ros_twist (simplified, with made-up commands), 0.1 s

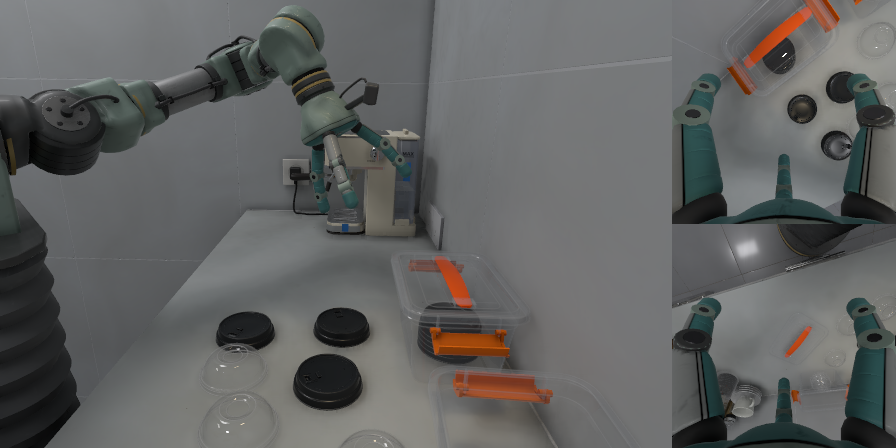R 452 17 1153, 0 0 -100, 0 100 0, 142, tips 0 -82 147, 71 41 147, -71 41 147. L 363 527 1134, 42 19 -89, 57 -81 10, 142, tips 0 82 147, 71 -41 147, -71 -41 147. Camera 778 83 1275, -69 66 -31, 69 73 1

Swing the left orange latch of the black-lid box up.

right_twist: {linear: {x: 0.000, y: 0.000, z: 0.000}, angular: {x: 0.00, y: 0.00, z: 0.00}}
right_gripper: {position: 0.142}
right_thumb: {thumb_x: 0.000, thumb_y: 0.000, thumb_z: 0.000}
right_index: {index_x: 0.000, index_y: 0.000, index_z: 0.000}
right_middle: {middle_x: 0.000, middle_y: 0.000, middle_z: 0.000}
left_twist: {linear: {x: -0.010, y: 0.094, z: -0.006}, angular: {x: 0.04, y: -0.43, z: 0.59}}
left_gripper: {position: 0.142}
left_thumb: {thumb_x: 0.000, thumb_y: 0.000, thumb_z: 0.000}
left_index: {index_x: 0.000, index_y: 0.000, index_z: 0.000}
left_middle: {middle_x: 0.000, middle_y: 0.000, middle_z: 0.000}
